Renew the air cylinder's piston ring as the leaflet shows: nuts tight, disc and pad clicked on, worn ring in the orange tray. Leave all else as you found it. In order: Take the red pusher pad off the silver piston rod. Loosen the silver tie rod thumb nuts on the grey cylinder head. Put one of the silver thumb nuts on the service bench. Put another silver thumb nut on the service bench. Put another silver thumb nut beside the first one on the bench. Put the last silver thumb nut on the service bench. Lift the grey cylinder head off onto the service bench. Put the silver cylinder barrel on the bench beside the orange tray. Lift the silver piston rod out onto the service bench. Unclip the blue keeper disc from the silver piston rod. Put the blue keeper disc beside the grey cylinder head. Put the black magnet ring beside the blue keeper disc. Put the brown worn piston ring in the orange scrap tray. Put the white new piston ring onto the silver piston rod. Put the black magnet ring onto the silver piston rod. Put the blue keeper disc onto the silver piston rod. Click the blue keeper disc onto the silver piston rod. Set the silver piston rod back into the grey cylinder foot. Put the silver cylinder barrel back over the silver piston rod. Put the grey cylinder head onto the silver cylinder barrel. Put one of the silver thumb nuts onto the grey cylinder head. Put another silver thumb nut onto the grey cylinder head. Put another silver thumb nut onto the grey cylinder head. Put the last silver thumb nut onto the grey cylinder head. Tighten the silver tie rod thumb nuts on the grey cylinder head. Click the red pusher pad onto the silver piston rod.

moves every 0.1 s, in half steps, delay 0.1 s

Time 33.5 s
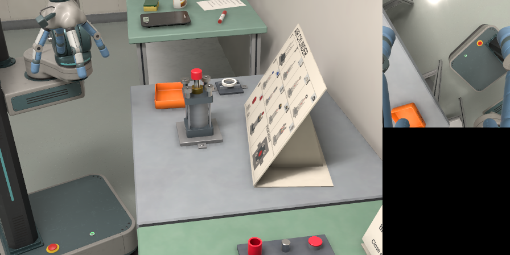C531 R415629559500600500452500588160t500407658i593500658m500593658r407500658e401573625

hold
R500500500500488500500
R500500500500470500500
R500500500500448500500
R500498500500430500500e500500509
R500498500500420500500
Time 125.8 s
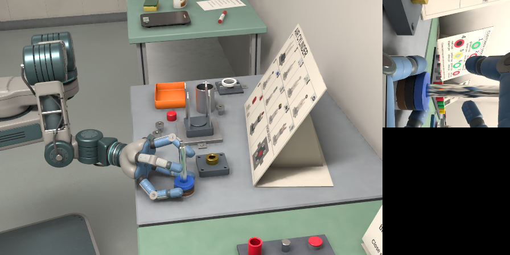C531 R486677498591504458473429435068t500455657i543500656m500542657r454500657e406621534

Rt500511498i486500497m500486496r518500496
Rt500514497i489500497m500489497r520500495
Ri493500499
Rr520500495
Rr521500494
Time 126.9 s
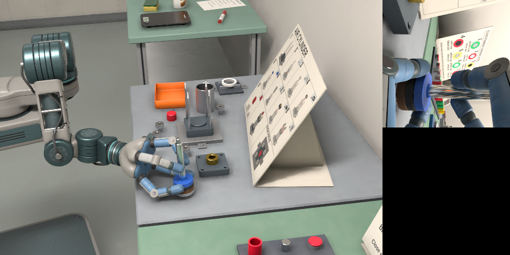C531 R486676497591503458473429435041t500460656i520500650m500520650r459500657e406620534

R498480501478500509500i478500486m500478486r548499473
R500472500456498519500r548499473
R500466500442498526500
R500466500436498529500e481480585
R501466502430498530500
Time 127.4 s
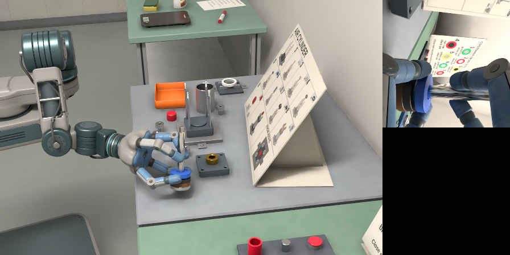C531 R486670497591503458486409462039t500462655i519500650m500519650r459500657e405615539

R498460505424498532500
R498468496418500537500
R499468498412500538500i479499487m499478487r548499473
R500472504406498541500
R500480500403498543500i479499487m499478487r548499473
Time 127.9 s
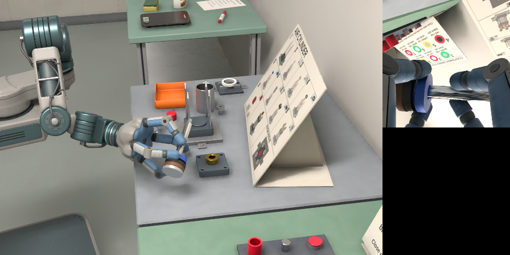C531 R486661498591502458518408535039t500462655i519500650m500519650r459500657e402611554

R500490500401498543500i479499487m499478487r548499473
R500498500401500543500i479499487m499478486r548498473
R501506502403500543500i479499487m498478486r548498473
R501512502406500541500i479499487m498478486r548498473
R498518501414500537500i479498487m498478486r548498472
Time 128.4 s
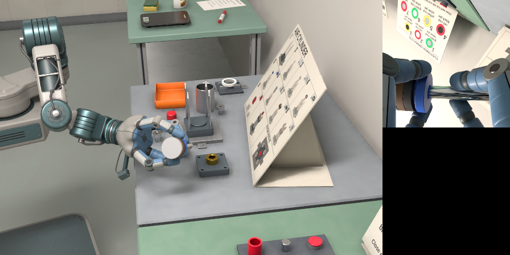C531 R486660498591501458541481589039t500462655i519500650m500519650r459500657e399614561

R500520500421500534500i479498487m498478486r548498472
R500522500426500531500i479498487m498478486r548498472
R500522500432500529500i479498487m498478486r548498472
R497522499440502527500i479498487m498478486r548498472
R497520499447502523500i479498487m498478486r548498472e487538515
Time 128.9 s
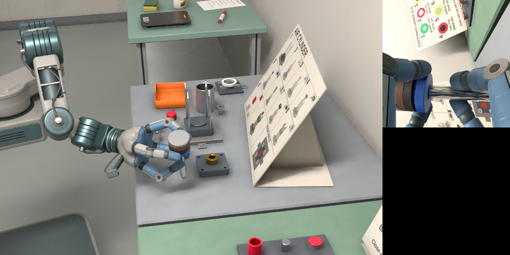C531 R486666497591500458535554576039t500462655i519500650m500519650r459500656e397623564

R498520501467500514500i479498487m498478486r548498472e485540516
R498520501i479498487m498478486r548498472
R497518499i479498487m497479486r548498472
R498516501i479498487m497479486r548498472
R499516503i480498488m497479487r548498472
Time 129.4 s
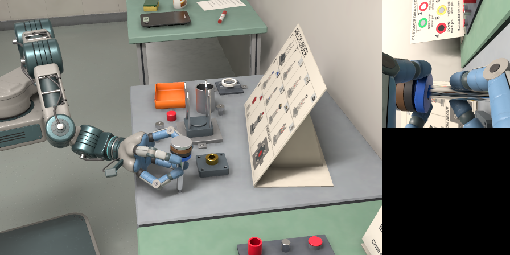C531 R486671497591499458530571564038t500462655i519500650m500519650r459500656e395630566

R501520502i480498488m497479487r548498472e497520504
R500522500i480498488m497479487r548497472e495518504
Ri480498488m497479487r548497472e498510501
Ri480498488m497479487r548497472
Ri481497488m497480487r548497472
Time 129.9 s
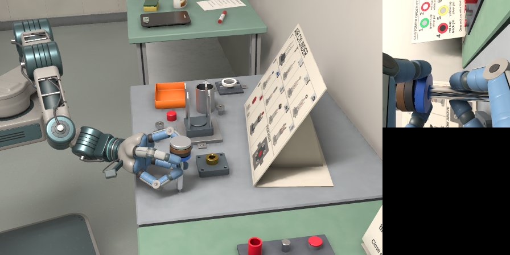C531 R486671497591498458531571563038t500462655i519500650m500519650r459500656e395633566

Ri481497489m497480488r548497472
R499514503t500527490i485497492m497484491r545497476
R501502502t500524491i488497494m497487493r542497479
R502492499t500523492i490497495m497489494r540497480
R503482501t500522492i491497495m496490495r539497481
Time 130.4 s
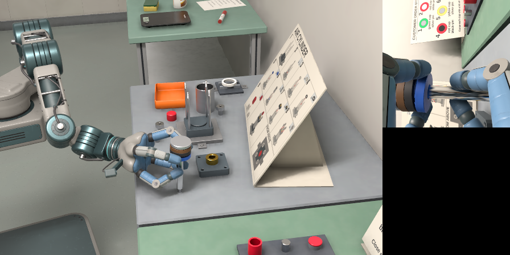C531 R486671497591499458530571564039t500461656i520500651m500520651r459500657e394632566

R503474501513500494500t500521493i492497496m496491496r537497483
R500474500533500486500i492497496m496492496r537497483
R500476500552500479500t500520493i493497496m496492496r536497483
R500476500561500475500i493497497m496492496r536496484
R501474502566500470500i493497497m496493496r535496484e512462488
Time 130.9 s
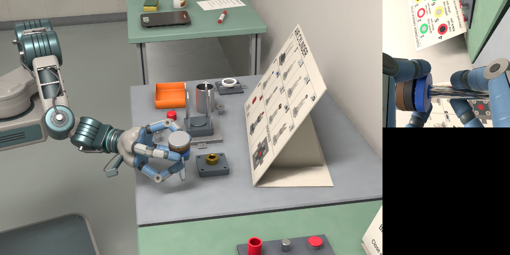C531 R486665497591501457537547580041t500461656i521500651m500520651r459500656e395625567

R500476500574500469500i493497497m496493496r535496484
R500478500579500466500i493497497m496493497r535496485
R500480500585500464500i493497497m496493497r535496485
R500484500592502460500t500520494i494496497m496493497r535496485
R500490500596502460500i494496497m496493497r535496485
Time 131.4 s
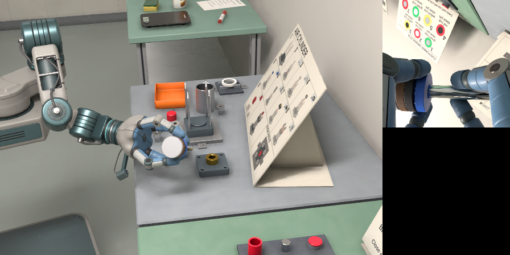C531 R486660498591502458541470586041t500460656i521500651m500521651r459500657e398616564

R500498500598502459500i494496497m496493497r535496485
R499508498600504458500i494496497m496494497r534496484
R499518498597504457500i494496497m496494497r534496484
R500522500594504459500i494496497m496494497r534496484
R500528500588504462500i494496497m496494497r534496485
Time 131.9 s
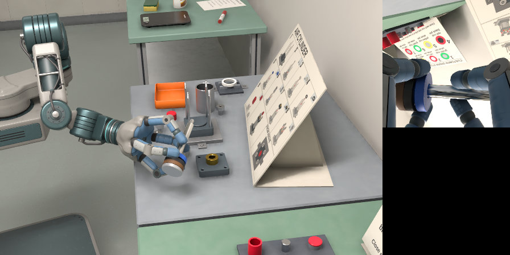C531 R486662497590504457516404523042t500460657i521500651m500520651r460500656e401611559

R500530500583504464500i494496497m496494497r534496485
R500532500576504468500i494496497m496495497r534496485
R500532500568502471500i494496497m496495498r534496485
R500530500562502472500i494496497m496495498r534495485
R500530500558504474500t500521493i495496497m496495498r534495485
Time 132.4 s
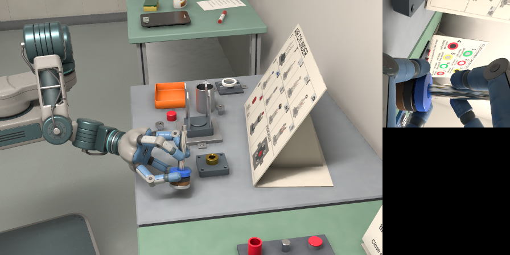C531 R486670497591506458485412454042t500459657i521500651m500520651r460500656e403613550

R500524500544504481500i495495498m496495498r534495485
R498518501i495495498m496495498r534495485
R498512501504500498500i495495498m496495498r534495485
R501512502i495495498m496495498r534495485
R500510500500500500500t500511497i497498499m498497499r518497494
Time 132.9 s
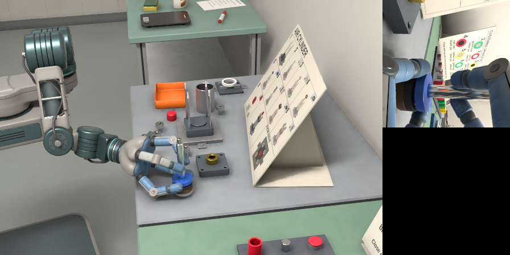C531 R486676497590507458474429434042t500459657i521500651m500521651r460500656e404618545

R500506500t500499500i500500499m500500499r501500500
Rt500498500i502500500m500502500r498500500
Rt500496500i504500500m500504500r497500500
Rt500493500i517500503m500517503r493500500
Rt500491500i524500504m500525504r492500500
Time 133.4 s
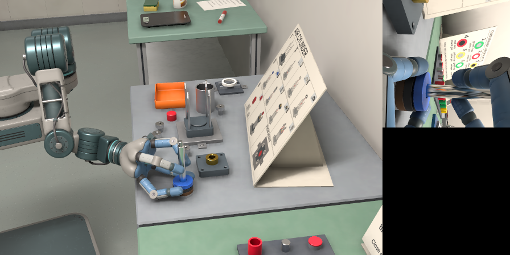C531 R486677497590506458474429434049t500456657i524500652m500524652r455500657e405619545

Rt500492501i521500505m500522505r491500501
R500500500501500502500t500499501m500513503r498500501
R502500499503500507500t500503501r503500501
R504498498506500513500
R505494497510500520500r503500500
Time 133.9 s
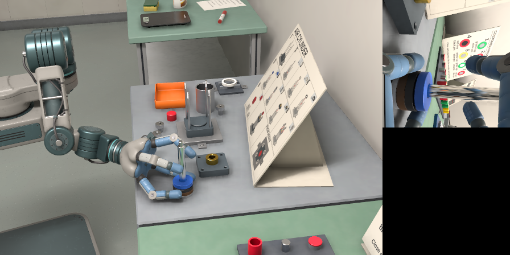C531 R486677497590510458477429433077t500450658i547500657m500547657r450500658e405617545

R506494499513500527500i502500501m500501501
R506494499515500531500
R508494498513500531500i501500500
R507496497513500531500
R507496497513500531500
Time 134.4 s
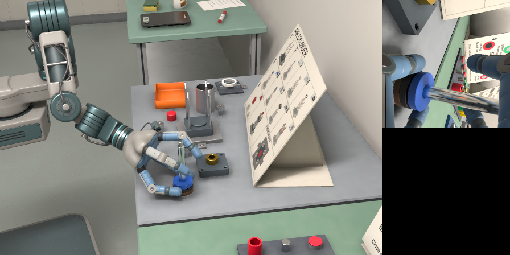C531 R488677497585536461494434425077t500452658i548500658m500548658r452500658e408600552

R506498495515500531500
R509498496515500531500
R509498496513500531500
R507498497512502530500t500501500i499500500
R505500497510502524500
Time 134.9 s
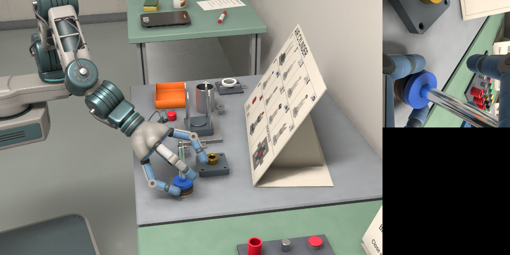C531 R490677496571562468511445417077t500452658i548500657m500548658r452500658e412590559

R505500497506500517500
hold
R501498502501500502500
hold
R500500500t500501500m500499500r501500500
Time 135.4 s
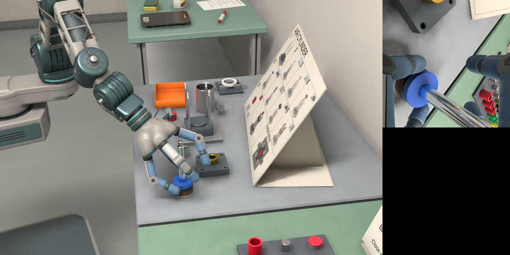C531 R490677496564570470515450415076t500453658i547500657m500548658r452500658e414589561

Rt500506498i492500498m500491498r508500498
Rt500503500i497500500m500497500r503500500
Rt500507498i490500498m500489497r510500498
Rt500512497i483500496m500483495r519500495
Rt500521493i472500490m500471489r531500489
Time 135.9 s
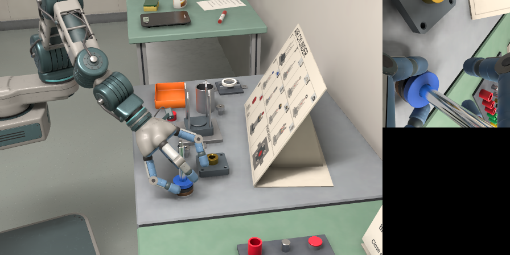C531 R490677496564570470515450415065t500456657i541500656m500541656r455500657e414589561

Rt500523492i471500488m500471488r536500486
R501500502t500520493i482500492m500483492r533500487
Rt500515496i500500501m500500501r526500492
Rt500509498i514500507m500514507r518500495
Rt500505499i519500508m500519509r513500497
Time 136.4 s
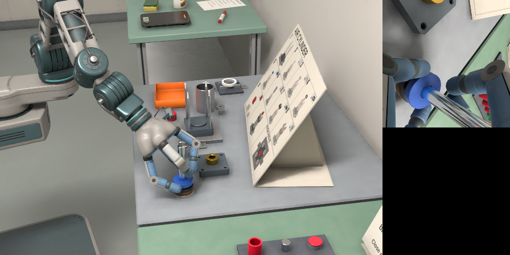C531 R490678496564570470515450415036t500460656i515500648m500515647r457500657e414589561

Rt500503499i518500506m500518506r509500498
Rt500502500i514500504m500514504r506500499
Rt500504500i507500502m500507502r507500499
R501486502t500509498i496500499m500496499r515500496
R501464502t500515495i484500494m500484494r524500492
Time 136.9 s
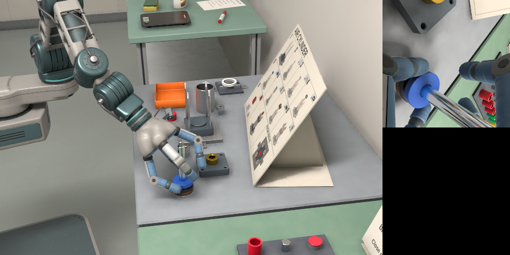C531 R490677496564570470515450415059t500457657i536500655m500536655r456500657e414589561

R500436500t500515495i484500494m500484494r525500492
R500412500t500517496i487500496m500487496r526500492
R500398500t500513497i498500500m500498500r523500494
R500394500t500510498i505500503m500505503r518500495
R500406500t500506499i511500504m500511504r514500497
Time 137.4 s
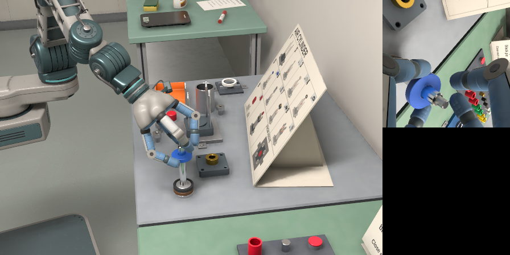C531 R490657496564570470515450415040t500461656i520500651m500520650r456500657e411583567

R500428500t500504500i512500505m500512505r511500498
R498454514t500503500i511500504m500511504r509500499
R495478540t500503500i509500503m500509503r507501499
R499500567t500503499i507500501m500506501r506501499
R508520581t500503499m500505501r505501499
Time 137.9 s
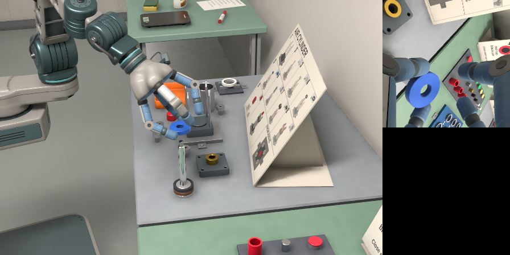C531 R490643502564570470515450415057t500458658i535500656m500535656r456500658e407578574

R526544572t500502499i504500500r504501499
R546566549t500504499i501500500m500501500r507501499
R559580525t500507498i495500498m500495498r512501497
R562586512t500511497i489500497m500489496r517501495
R549576510t500512497i487500496m500488496r519501495e547538477
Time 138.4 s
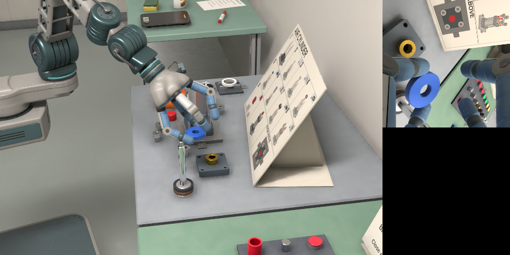C531 R500658515564571470515450415058t500458657i537500656m500536656r456500658e411579580

R532560507t500511497i491500498m500492498r518501495
R514538502t500508498i498500500m500499500r515501496
R506516499t500506499i505500502m500505502r511501498
Rt500504499i508500502m500508502r509501498
Rt500503500i509500503m500508503r507501499
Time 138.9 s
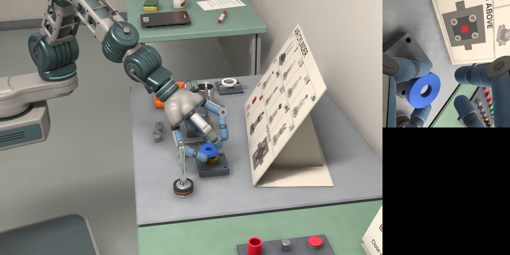C531 R506670516564570470515450415051t500459657i529500654m500529654r457500657e419586576

Rt500502500i507500502m500507502r506501499
Ri505500501r505501499
Rr505501499
Rr506501499
R499500498t500505498i498500499m500498499r508501498
R498500496t500507498i496500499m500496499r510501498
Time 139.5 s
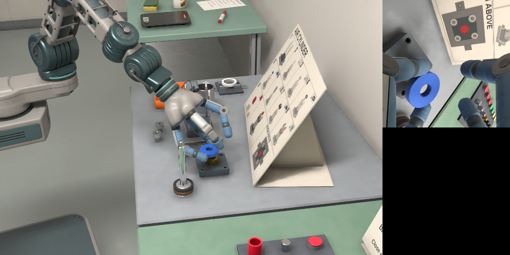C531 R506670516564570470515450415060t500458658i538500656m500537656r456500658e419586576

Ri495500499m500495499r511501497
Rt500508498i494500498m500494498r514501496
Ri496500499m500496499r513501497
R502502504t500506499i499500500m500499500r511501498
R508510516t500505499i502500501m500503501r509501498
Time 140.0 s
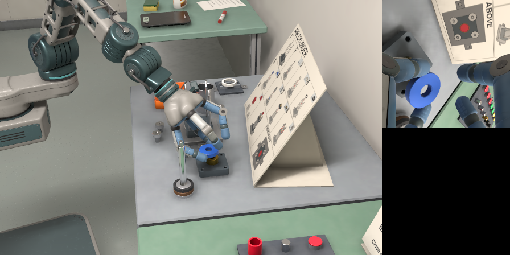C531 R506670516564570470515450415053t500459657i532500654m500531655r457500657e419586576

R514520529t500504499i504500501m500505501r508501498
R512524525t500503500i505500502m500505502r506501499
R507520514t500502500i503500501m500503501r504501499
R499512503t500501500i499500500m500499500r502500500
Rt500500499i498500499m500498499r499500500
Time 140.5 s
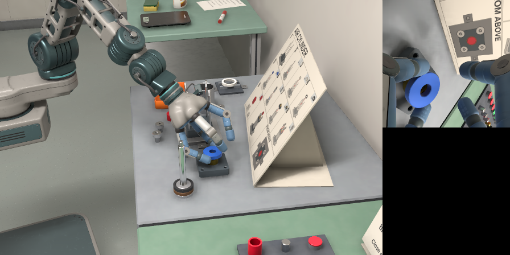C531 R509674520564570470515450415059t500458658i536500656m500536656r456500657e421587577

Rt500498499i500500499m500500499r498500500
R500500500
Rt500499500
Rt500497500i503500500m500503500r497500500
hold
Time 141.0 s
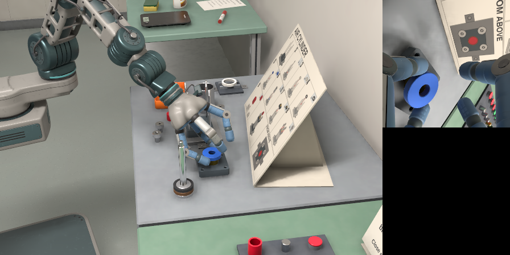C531 R508675520564570470515450415061t500456657i536500655m500535655r453500658e421587577

R502498499t500496500i508500501m500508501r496500500
Rt500498500i508500501m500509501r500500499
R502498499t500497501i511500502m500511502r498500500
R502498499t500497500m500508501r499500500
R502498499t500498500i506500501m500506501
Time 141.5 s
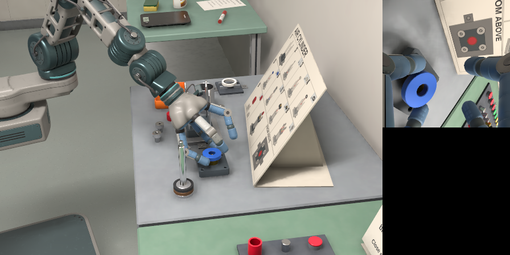C531 R509674520564570470515450415076t500451658i546500657m500546657r451500657e421587577

hold
hold
hold
R500480500i501500500
R500462500
R500454500506506499500
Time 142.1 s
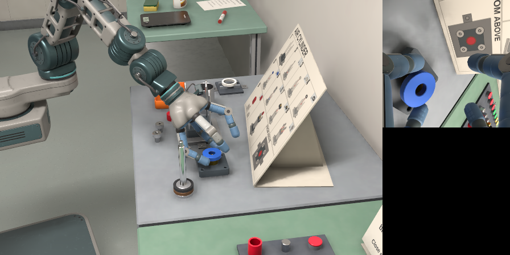C531 R509673520564570470515450415081t500450657i550500657m500550657r450500657e421587578

R500452500513514496500
R501440497523526489500
R498428492534536483500t500499500m500501500r499500500
R499432474540542483500
R497450453540544483500
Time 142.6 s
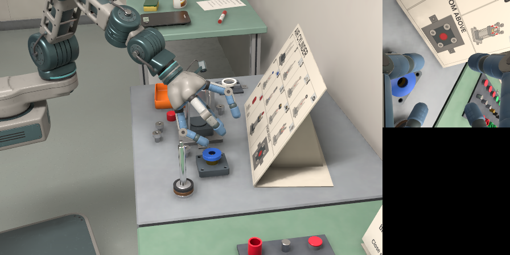C531 R509658519564570470496464407081t500450657i550500657m500550657r450500657e417582581

R491476431540546483500
R482498422541544480500
R469520431541544480500
R457536448541544480500i501500500
R445550469540546481500
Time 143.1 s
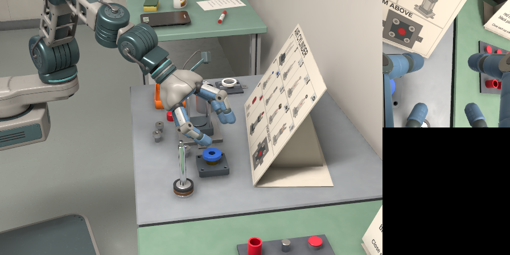C531 R505653503564571470454504411083t500449657i550500657m500551657r449500657e416583571

R437558480540546481500
R437564488540544483500
R445564491539540484500
R462556494529532486500
R479542497520522490500
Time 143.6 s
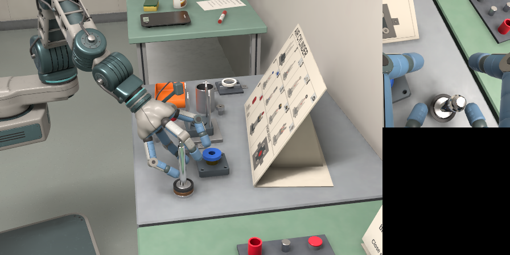C531 R489668498564571470428542445083t500449657i551500657m500551657r449500657e412584565

R494524501512512497500
hold
hold
hold
R505506496
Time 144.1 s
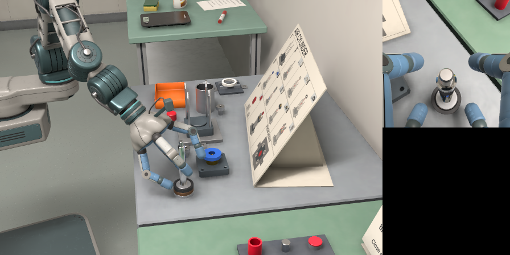C531 R487674497564571470425550457083t500449657i551500657m500551657r449500657e412586563

R510514493
R513518494
R513516494
R512518497
R511518495
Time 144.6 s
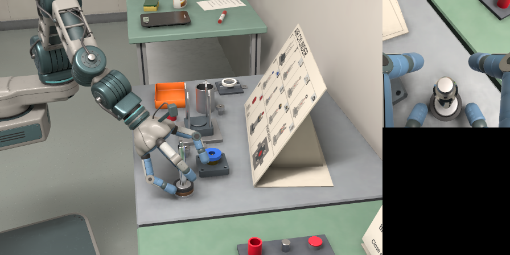C531 R489677496564571470425550457083t500449657i551500657m500551657r449500657e414588561

hold
hold
hold
Rt500502500i496500500m500496500r504500500
Rt500509499i486500498m500486498r514500498
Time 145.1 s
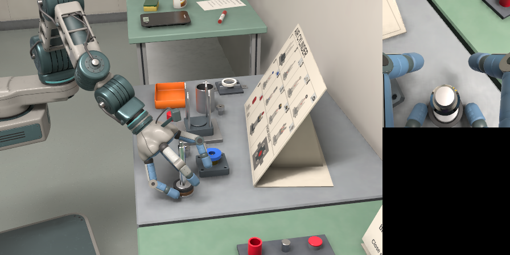C531 R491680495564571470425550457083t500449657i551500657m500551657r449500657e415589559

Rt500504499i494500499m500494499r506500499
Rt500500501i501500500m500501500r499500500
R500500500t500499501i504500501m500501500r499500500
hold
Rt500503500i496500500m500496500r504500500
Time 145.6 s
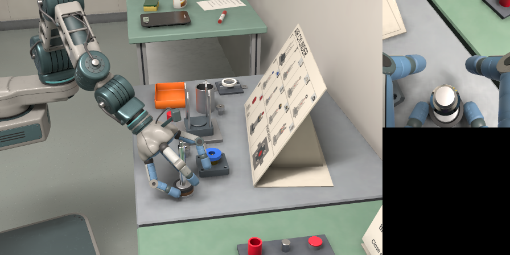C531 R491680495564571470425550457075t500453658i546500657m500547657r453500657e415589559

Rt500510497i483500496m500483496r517500496
Rt500518494i471500491m500471491r529500491
Rt500518494i473500490m500470490r530500490
Rt500505498i491500497m500480494r520500494
Rt500488505i519500507m500499501r501500501
hold
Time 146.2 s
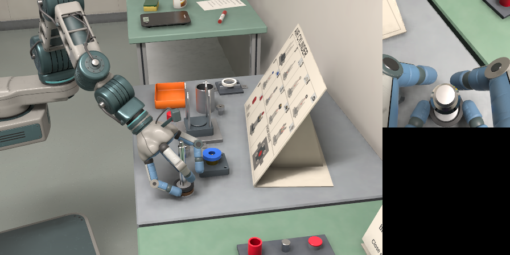C531 R490680495564571470425550457052t500472652i519500649m500543657r457500657e415589559

Ri519500506
Rr504500500
Rm500496500
Rm500495500r505500500
Rr506500499
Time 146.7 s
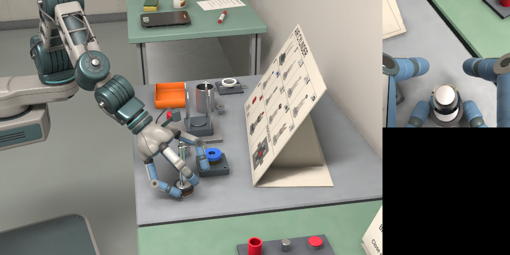C531 R490680495564571470425550457069t500457658i542500657m500545658r455500658e415589559

Rm500494499
Rr507500499
R503500501m500494498r507500498
Rm500493498
R501500502r508500498
Rm500492498
Rr508500498
R501496502m500492498
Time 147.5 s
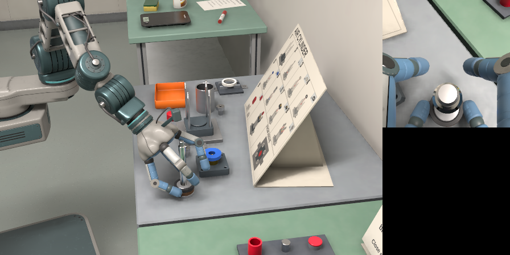C531 R491680496564571470425550457068t500457658i542500657m500545658r456500658e415589559

R501476502m500491498r509500498
R501450502
R500420500m500490498r509500498
R499402498
R500392500m500489497
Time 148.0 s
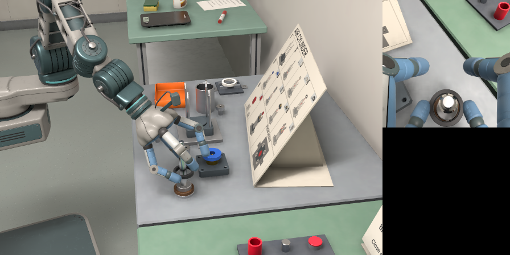C531 R491667496564571470425550457068t500457658i542500657m500545658r456500658e413586563

R500392500r510500497
R500406500
R501426502m500489497
R511456513r511500497
R523482529
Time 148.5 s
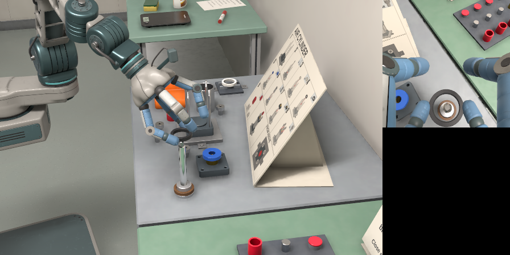C531 R491643496564571470425550457067t500457658i542500657m500544657r456500657e408579570

R542506555m500488498
R554522574r512500498
R557540581
R552556575
R540574554m500487497r513500497e530520521
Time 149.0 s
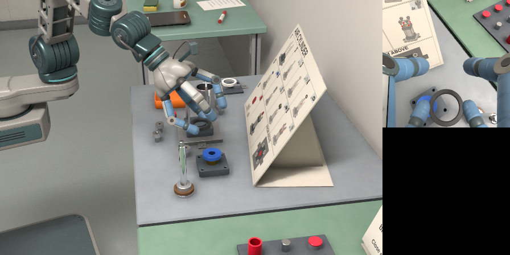C531 R503648512564571471425550457067t500457658i542500657m500544658r456500658e412579578

R527584538
R514576520
R505558506r514500497
R501530502m500486497
R499510503
